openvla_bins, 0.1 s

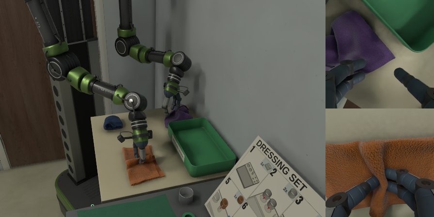R -88 204 1079, -3 86 50, -29 -49 82, 5, tips 0 -7 143, 12 14 145, -12 15 145. L 39 9 1292, -3 86 51, -57 40 -71, 45, tips 0 32 146, 12 -31 147, -12 -31 147. Base. Camera 1564, 2 -86 -50

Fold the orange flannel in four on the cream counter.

129 117 121 126 129 127 0 128 128 128 128 128 128 128 128 128 128 128 128 128 128 128 92 128 128 128 128 128 128 128 128 128 128 128 128
